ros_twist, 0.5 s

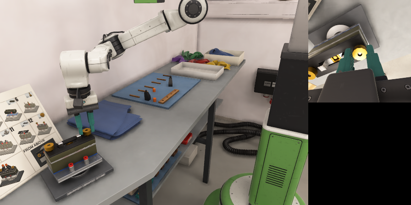R 500 492 1002, 0 0 -100, -57 -82 0, 27. Base. Camera -35 934 1397, 47 -78 -42, -86 -50 -3

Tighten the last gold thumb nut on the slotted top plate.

twist: {linear: {x: 0.000, y: -0.001, z: 0.000}, angular: {x: 0.00, y: 0.00, z: 0.21}}
gripper: {position: 0.042}
cmd_vel: {linear: {x: 0.000, y: 0.000}, angular: {z: 0.000}}
